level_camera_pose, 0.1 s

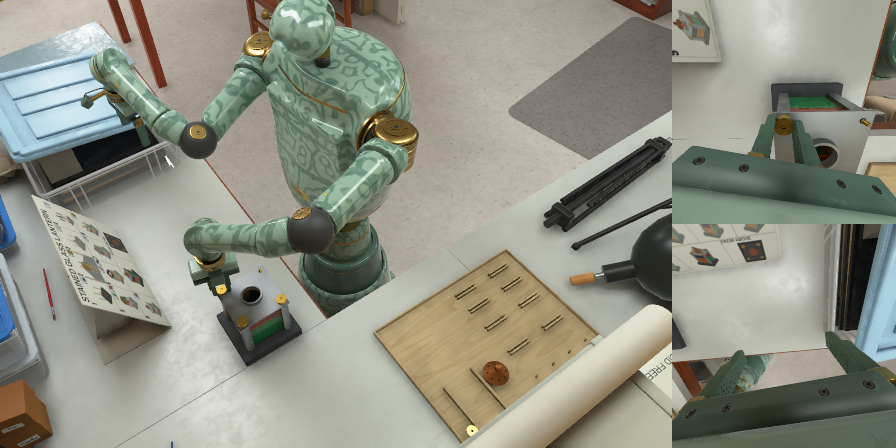R -584 1021 1187, 0 100 0, -66 0 75, 110. L -319 1185 772, 0 100 0, 94 0 34, 25. Base. Camera 2142, -2 77 64, 100 2 0
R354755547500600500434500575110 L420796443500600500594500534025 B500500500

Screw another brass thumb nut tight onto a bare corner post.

L420796443500600500595500533041
